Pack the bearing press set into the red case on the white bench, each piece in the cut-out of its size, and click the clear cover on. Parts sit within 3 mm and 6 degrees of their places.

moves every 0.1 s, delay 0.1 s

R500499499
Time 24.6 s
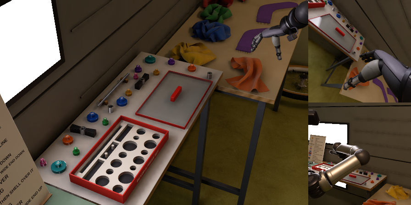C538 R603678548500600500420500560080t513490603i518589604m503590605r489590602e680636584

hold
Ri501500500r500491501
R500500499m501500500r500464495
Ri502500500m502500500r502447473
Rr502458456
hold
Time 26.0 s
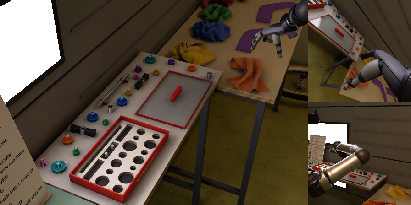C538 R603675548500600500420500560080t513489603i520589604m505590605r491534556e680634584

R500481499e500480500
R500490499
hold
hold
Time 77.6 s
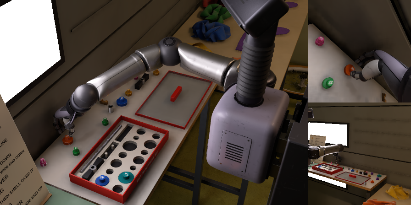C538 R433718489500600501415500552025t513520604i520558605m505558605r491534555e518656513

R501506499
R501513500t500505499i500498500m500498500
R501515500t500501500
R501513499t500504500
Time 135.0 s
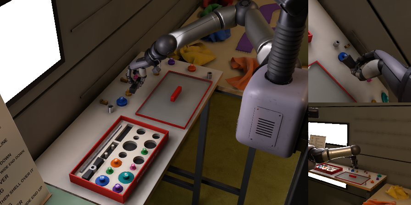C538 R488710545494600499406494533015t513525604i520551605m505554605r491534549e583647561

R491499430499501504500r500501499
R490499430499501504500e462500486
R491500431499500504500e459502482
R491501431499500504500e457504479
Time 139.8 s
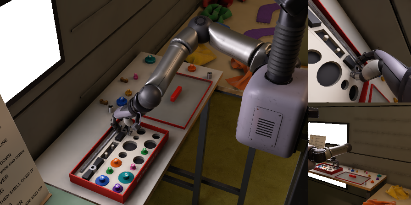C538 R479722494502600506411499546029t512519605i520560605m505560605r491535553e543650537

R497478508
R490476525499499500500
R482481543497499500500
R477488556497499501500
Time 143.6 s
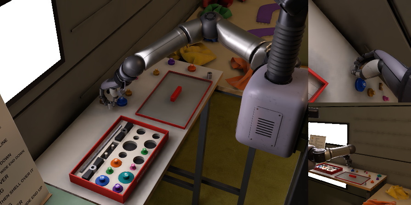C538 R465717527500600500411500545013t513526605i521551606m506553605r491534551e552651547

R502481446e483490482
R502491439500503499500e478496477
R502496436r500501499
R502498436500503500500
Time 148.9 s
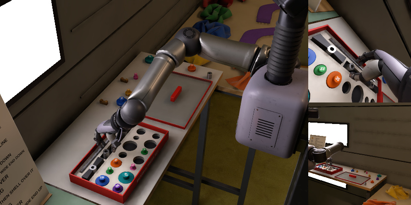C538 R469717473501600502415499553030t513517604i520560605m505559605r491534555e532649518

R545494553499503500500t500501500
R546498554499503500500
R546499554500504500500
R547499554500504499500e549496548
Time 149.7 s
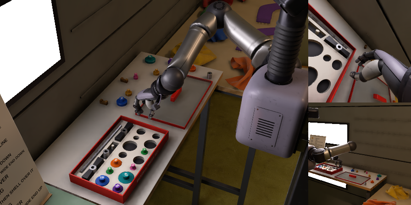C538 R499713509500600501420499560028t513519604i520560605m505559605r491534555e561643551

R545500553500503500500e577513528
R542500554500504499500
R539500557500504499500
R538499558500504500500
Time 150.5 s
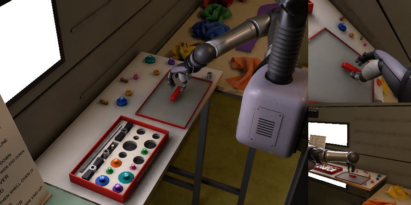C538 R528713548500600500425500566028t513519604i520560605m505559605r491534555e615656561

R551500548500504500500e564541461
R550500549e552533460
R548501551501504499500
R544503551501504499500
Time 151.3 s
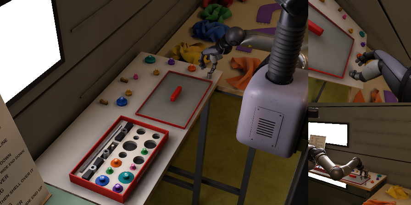C538 R559715581500600500430500572028t513519604i520560605m505559605r491534555e647676540

hold
hold
hold
hold
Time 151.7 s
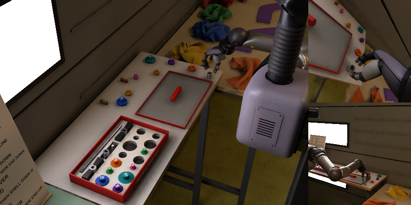C538 R562718584500600500431500572028t513519604i520560605m505559605r491534555e648677538

hold
hold
R498500499
R497500499
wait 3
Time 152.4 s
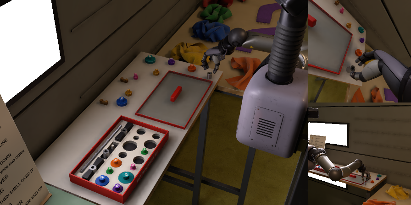C538 R562718584500600500431500572028t513519604i520560605m505559605r491534555e648676539

hold
R499506500
R499513500
R499516500
R499514500
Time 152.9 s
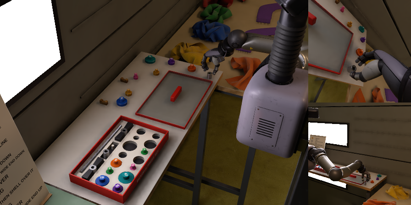C538 R562721584500600500431500572028t513519604i520560605m505559605r491534555e648676539

R499508500
R499504499
hold
hold
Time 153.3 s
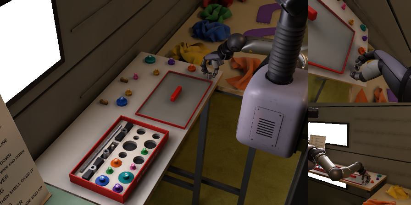C538 R561724584500600500431500572028t513519604i520560605m505559605r491534555e647676539

hold
Rt500505500i500495500m500496500
hold
Ri500495500m500496500
Rt500504500i500494500m500496500
Rt500504500i500495500m500496500
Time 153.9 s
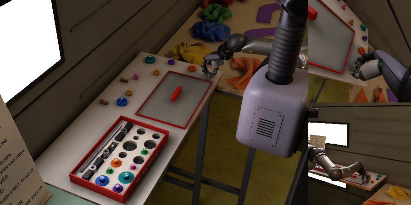C538 R561724584500600500431500572020t513523604i520555605m505556605r491534555e647676539

Rt500504500i500494500m500496500
Rt500501500i500498500m501500500
Rt500505498i499497499m500499499r500500499
Rt501509497i499496498m500497498r500500497
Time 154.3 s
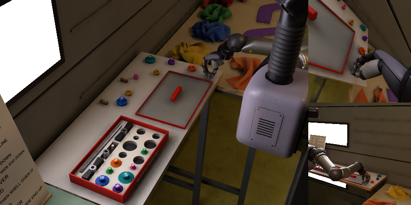C538 R561724584500600500431500572015t513524605i521551606m505553605r491534555e647676539

hold
R499493499i499496499m500495499
R499481499500499500500i499496499r500500498
R493470492500496500500r500500498
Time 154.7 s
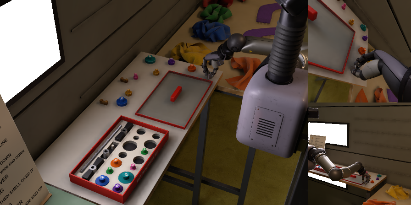C538 R561723584500600500431500572013t513526604i520550605m505553605r491534552e647676539

R482463479500491500500t500508498r500500498
R471467466500487499500
R462478455500485499500r500501498
R458490450500485499500
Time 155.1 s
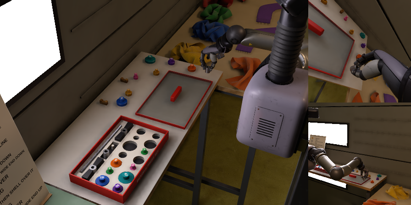C538 R557713579500600500425500566013t513526604i520550605m505553605r492534550e646675541

R456496447500485500500
R455499446500485500500r500501498
R455499446500484500500
R455499446500484500500
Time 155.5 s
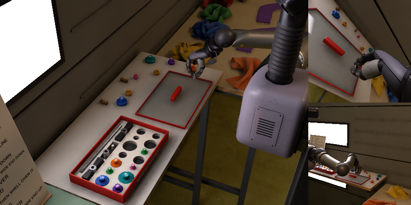C538 R542710562500600500415500552013t513526604i520550605m505553605r491535548e637669550

R455499446499484501500
R456500446499485500500
R456500446499485500500
R456500446500485500500
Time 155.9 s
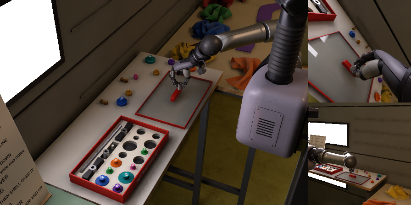C538 R527710544500600500406500535013t513526604i520550605m505553605r491536547e620659560

R455500446500484501500
R455499445500484501500
R455499446500484501500
R456499446500485500500
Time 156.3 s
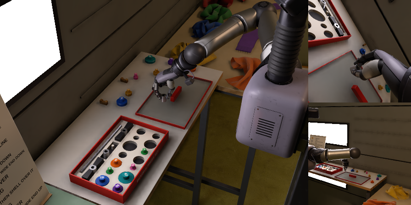C538 R511710526500600500402500518013t513526604i520550605m505553605r491536547e595648563

R456499446499485500500
R456499445499485500500e438492477
R456499445499484501500e441497473
R456499446500484501500e445499470
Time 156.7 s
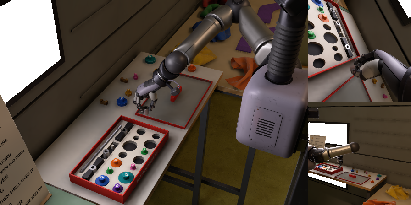C538 R496710508501600500400501500013t513526604i520550605m505553605r491536547e572642557

R456500446500484501500e448500466
R457503448500485501500e452503464
R460507451500486501500m499495497r500501500e456510464
R468512460500488501500
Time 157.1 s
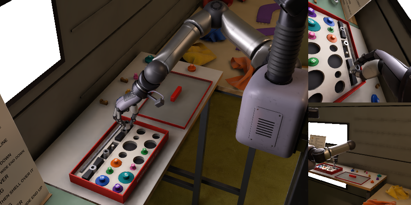C538 R481711490501600500402501481013t513526604i520550605m505553605r491536547e553642545

R478516473500490501500
R488515486
R496510495500497500500
R499504498
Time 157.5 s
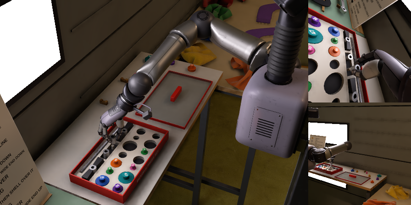C538 R472716479500600500405500469012t513526604i520550605m504552604r491536547e543646537

hold
hold
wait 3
R502499500
hold
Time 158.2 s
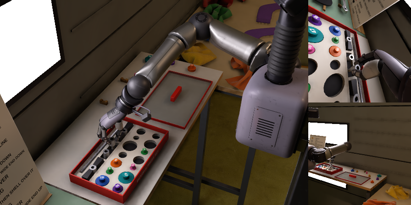C538 R471717478500600500405500468012t513526604i520550605m504552604r491536547e543647536

hold
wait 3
R501500499
R501502499
R501504499
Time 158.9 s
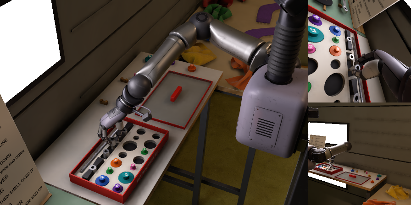C538 R472717479500600500405500468012t513526604i520550605m504552604r491536547e543647537

R501505499
R500506499
R500506499
R500506499
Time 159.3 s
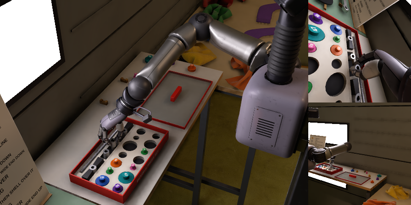C538 R472719478500600500405500468012t513526604i520550605m504552604r491536547e543648537

R501506499
R501506499
R501505499
hold
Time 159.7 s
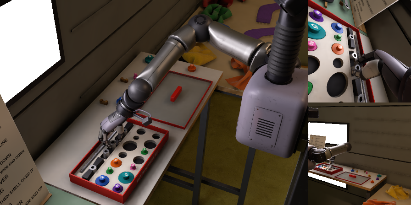C538 R472721478500600500405500468012t513526604i520550605m504552604r491536547e542649536

hold
hold
hold
R500500499t500504499i500498499m500498499
Rt500499500i500499500m500499500
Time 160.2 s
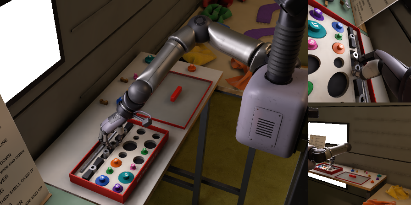C538 R472722478500600500405500468012t513526604i520550605m504552604r491536547e542649536

Rt500498500i500502500m500501500
Rt500498500i500503500m500503500
Rt500497500i500505500m500504500
Rt500495500i500508500m500505500r500499502
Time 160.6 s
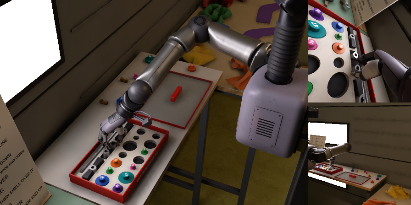C538 R472722478500600500405500468016t513523604i520551605m504554605r491536547e542649536

Rt500495500r500499504
Rt500496500r500499504
Rm501501501r500499505
Rt500499500r500499504
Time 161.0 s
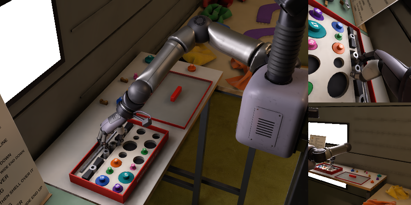C538 R472722478500600500405500468027t513519604i520559605m504559605r491535550e542649536

R501493501500501500500r500499504
R502483503500502500500t500501500
R504476515500506500500
R507476534500512500500
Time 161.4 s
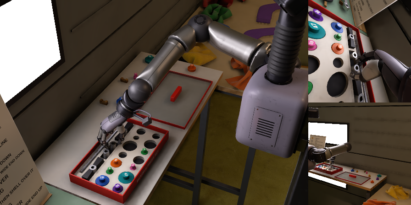C538 R472720479500600500405500469028t513518604i520559605m505559605r492534555e543648537

R511483551500517500500t500501500e529491528
R513490561500519500500e534495531
R514496565500520500500e535499530
R514498566500520500500e535501527
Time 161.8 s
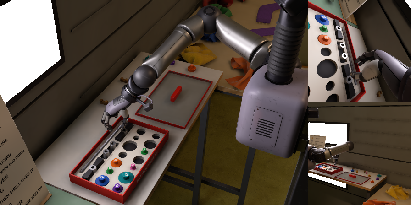C538 R475714493500600500401500485027t513519604i520559605m505559606r492534556e551644544

R514499565500520500500
R514499565501520500500
R514499565501520500500
R514500566501520500500
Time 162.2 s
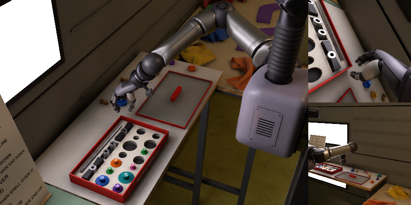C538 R480713516500600499400500509027t513519604i520559605m505559606r492534556e563644553

R514500566500520500500e530505514
R514499566500520500500e528506512
R514499565500520500500e525506510
R514499565501520499500e522505508
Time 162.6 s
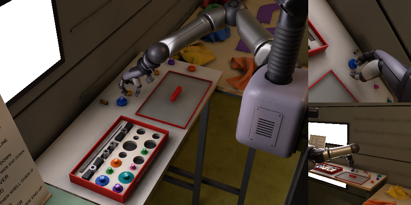C538 R484713539500600499405500532027t513519604i520559605m505559606r492534556e574646558

R514500565501520499500
R514500565501520500500
R514499565500520500500
R514499565500520500500
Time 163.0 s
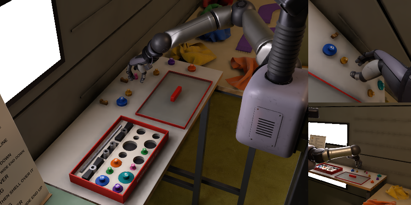C538 R489714562500600500416500554027t513519604i520559605m505559606r492534556e581647561

R514499565500520500500
R514499566501520500500
R514499566501520500500
R514499565501520500500
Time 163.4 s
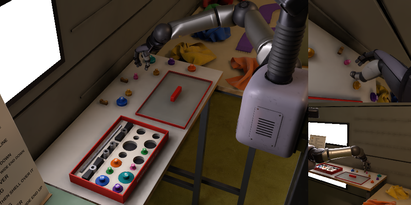C538 R494714585500600499431501572027t513519604i520559605m505559606r492534556e583648561

R514501563501520500500e488510499
R513503560501519500500
R511507549501516500500
R507511535501512500500
